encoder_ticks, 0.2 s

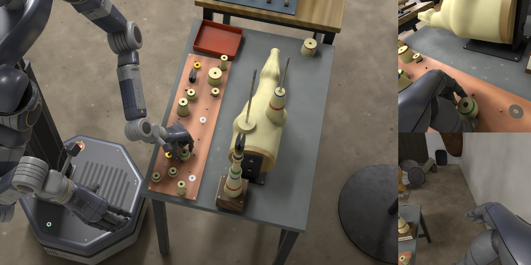R joints 99 42 -48 132 67 -100 41, 351 -337 442, 25 43 -87, 87 -50 0, 96, tips 15 -12 123, 21 106 124, 4 106 125, -13 107 122, -28 104 102. L joints 11 22 -86 63 -19 -76 141, 438 38 22, 29 -19 -94, -56 -83 0, 23, tips 15 -19 125, 15 -71 126, 7 -44 74, -10 -41 66, -22 -39 59. Torso joints 679. Base. Camera 685 -826 1847, -11 46 -88, 97 25 1
3179,2531,1504,3554,2812,908,2519,96,15,-12,123,21,106,124,4,106,125,-13,107,122,-28,104,102,2176,2301,1071,2767,1836,1179,3653,23,15,-19,125,15,-71,126,7,-44,74,-10,-41,66,-22,-39,59,679,0,0,2048

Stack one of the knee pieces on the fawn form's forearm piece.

3179,2530,1504,3554,2812,908,2519,96,15,-12,123,21,106,124,4,106,125,-13,107,122,-28,104,102,2175,2301,1071,2765,1836,1181,3653,8,15,-21,125,15,-66,125,7,-44,74,-10,-41,65,-22,-39,59,679,0,0,2048
